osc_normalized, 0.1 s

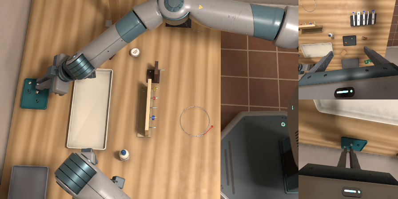R 951 -220 820, 67 -6 -74, 8 100 -1, 13. L 728 169 1055, 0 0 -100, 0 100 0, 128. Camera 582 292 2162, -1 -32 -95, -100 2 0

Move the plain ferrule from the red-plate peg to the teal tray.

[-0.002, -0.007, -0.055, -0.010, 0.008, 0.000, 0.84, 0.000, 0.000, 0.000, 0.000, 0.000, 0.000, -1.00]
